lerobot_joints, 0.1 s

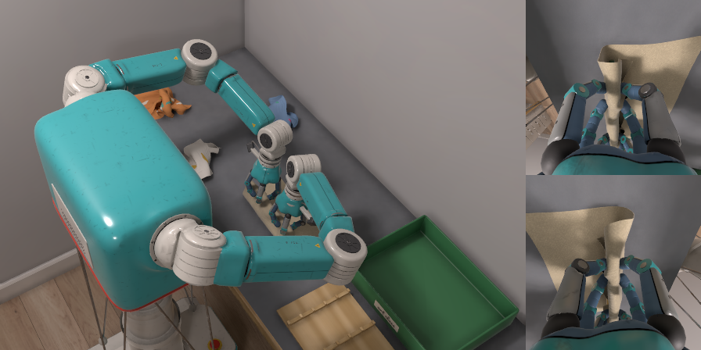R joints 65 36 -72 99 -98 88 121, 382 -110 56, -20 2 -98, -67 73 15, 20, tips 0 -17 123, 17 0 123, 0 17 123, -17 0 123. L joints 82 21 -88 85 -85 75 121, 385 11 58, -20 -1 -98, 71 68 -15, 24, tips 0 18 123, 18 0 123, 0 -19 123, -19 0 123. Torso joints 430. Base. Camera -270 -937 1484, 37 53 -76, 83 -55 2
{"right_j1.pos": 65.3, "right_j2.pos": 35.6, "right_j3.pos": -71.9, "right_j4.pos": 99.0, "right_j5.pos": -97.7, "right_j6.pos": 87.6, "right_j7.pos": 120.8, "right_grip.pos": 16, "right_thumb_x.pos": 0.0, "right_thumb_y.pos": -16.5, "right_thumb_z.pos": 123.4, "right_index_x.pos": 17.1, "right_index_y.pos": 0.0, "right_index_z.pos": 123.2, "right_middle_x.pos": 0.0, "right_middle_y.pos": 16.9, "right_middle_z.pos": 122.8, "right_ring_x.pos": -17.1, "right_ring_y.pos": 0.0, "right_ring_z.pos": 122.9, "left_j1.pos": 82.1, "left_j2.pos": 20.9, "left_j3.pos": -87.9, "left_j4.pos": 85.1, "left_j5.pos": -85.3, "left_j6.pos": 75.0, "left_j7.pos": 121.4, "left_grip.pos": 19, "left_thumb_x.pos": 0.0, "left_thumb_y.pos": 18.1, "left_thumb_z.pos": 123.3, "left_index_x.pos": 18.4, "left_index_y.pos": 0.0, "left_index_z.pos": 123.1, "left_middle_x.pos": 0.0, "left_middle_y.pos": -18.9, "left_middle_z.pos": 122.9, "left_ring_x.pos": -19.0, "left_ring_y.pos": 0.0, "left_ring_z.pos": 123.1, "t1.pos": 430.3, "forward.pos": 0.0, "left.pos": 0.0, "turn_left.pos": 0.0}

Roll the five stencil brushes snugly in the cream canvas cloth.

{"right_j1.pos": 65.4, "right_j2.pos": 33.2, "right_j3.pos": -71.2, "right_j4.pos": 91.1, "right_j5.pos": -92.1, "right_j6.pos": 89.8, "right_j7.pos": 115.1, "right_grip.pos": 15, "right_thumb_x.pos": 0.0, "right_thumb_y.pos": -17.0, "right_thumb_z.pos": 123.3, "right_index_x.pos": 16.8, "right_index_y.pos": 0.0, "right_index_z.pos": 123.2, "right_middle_x.pos": 0.0, "right_middle_y.pos": 16.7, "right_middle_z.pos": 122.9, "right_ring_x.pos": -16.7, "right_ring_y.pos": 0.0, "right_ring_z.pos": 122.8, "left_j1.pos": 80.5, "left_j2.pos": 18.7, "left_j3.pos": -86.3, "left_j4.pos": 76.7, "left_j5.pos": -79.6, "left_j6.pos": 78.6, "left_j7.pos": 113.8, "left_grip.pos": 18, "left_thumb_x.pos": 0.0, "left_thumb_y.pos": 17.8, "left_thumb_z.pos": 122.6, "left_index_x.pos": 17.6, "left_index_y.pos": 0.0, "left_index_z.pos": 122.6, "left_middle_x.pos": 0.0, "left_middle_y.pos": -19.6, "left_middle_z.pos": 122.9, "left_ring_x.pos": -18.2, "left_ring_y.pos": 0.0, "left_ring_z.pos": 122.4, "t1.pos": 430.3, "forward.pos": 0.2, "left.pos": 0.0, "turn_left.pos": 0.0}
